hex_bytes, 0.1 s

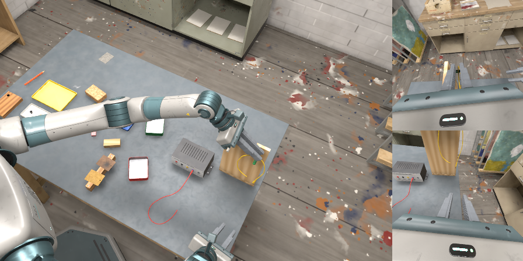R 162 1166 346, 46 62 64, 81 0 -59, 30. L 260 1019 562, 70 64 -30, -39 0 -92, 14. Base. Camera 1323, 4 84 54, 100 -5 0

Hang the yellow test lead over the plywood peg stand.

800800800800800800C40800800800800800800E3F800800800
